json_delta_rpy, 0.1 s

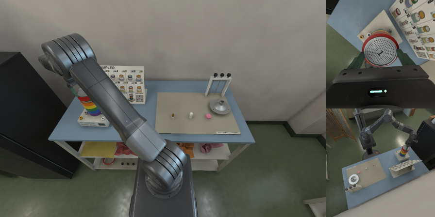R 521 505 1025, 0 0 -100, 82 -58 0, 96. Base. Head 1 49. Camera -90 6 1571, 65 1 -76, 2 -100 0

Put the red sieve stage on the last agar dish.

{"arm": {"position": {"x": -0.1, "y": -0.1, "z": -1.2}, "rotation": {"roll": -0.1, "pitch": 0.0, "yaw": -0.3}, "grip": 0.80}}
